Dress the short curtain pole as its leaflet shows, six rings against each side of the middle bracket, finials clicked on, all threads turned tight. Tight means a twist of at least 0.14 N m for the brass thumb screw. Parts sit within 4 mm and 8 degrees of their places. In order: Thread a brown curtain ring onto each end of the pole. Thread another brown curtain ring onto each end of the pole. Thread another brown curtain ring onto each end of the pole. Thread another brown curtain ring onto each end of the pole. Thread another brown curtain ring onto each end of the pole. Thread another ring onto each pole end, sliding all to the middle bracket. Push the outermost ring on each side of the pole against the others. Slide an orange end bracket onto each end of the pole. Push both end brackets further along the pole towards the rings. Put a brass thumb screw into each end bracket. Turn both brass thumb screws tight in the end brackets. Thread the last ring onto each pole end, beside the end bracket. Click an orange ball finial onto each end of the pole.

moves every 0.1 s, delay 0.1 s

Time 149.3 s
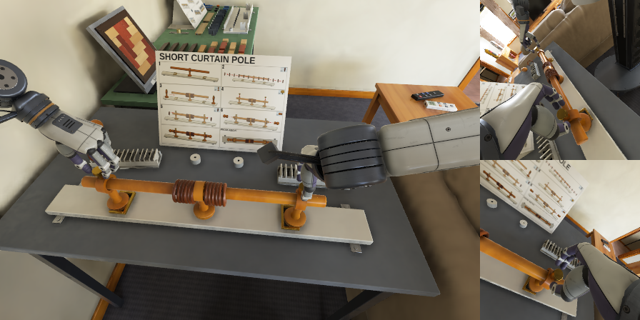C546 R533601330500600500516500599035t515522624i524571625m506571625r490540565l478539560e608527294 L417600341500600500401500516034t515478624i524429625m506428625r490460566l479461560e364558274

R503472503500493500500e510486484 L499478501501498500500
R505481504500487500500 L498477503500496500500
R506488507500482500500 L497481506500493500500
R507492508500478500500 L496487510500490500500
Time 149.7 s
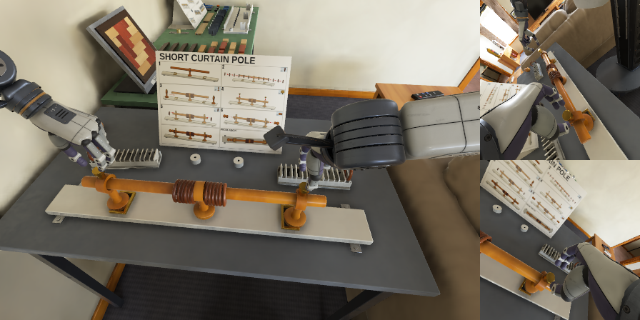C546 R534591331500600500504500600035t515522624i524571625m506571625r490540566l478539560e614523287 L416592342500600500401500512034t515478624i524429625m506428625r490460566l479461560e364556274

R509495510500474500500 L494492512500486500500
R509496510500470500500 L492495514500483500500
R510497511500468500500e521511478 L491496515500481500500
R511497511500468501500e516510481 L491496516500480500500
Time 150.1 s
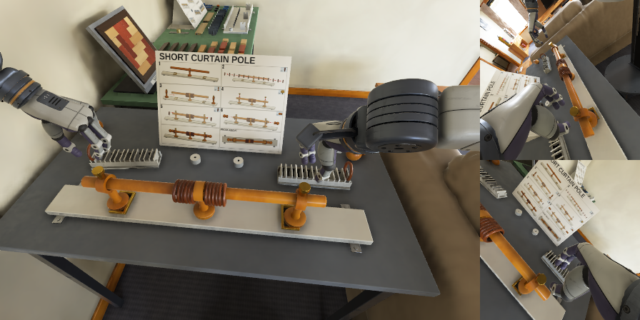C546 R537589335501600500469500595035t515522624i524571625m506571625r490540566l478539560e622528279 L414589346500600500400500493034t515478624i524429625m506428625r490460566l479461560e363556273

R511497512500467501500 L491496516500480500500
R511497512500468500500 L492497515500481500500
R510497512501469500500 L493497514501484500500e498496497
R509498510501473500500 L494498512501487500500e498495497
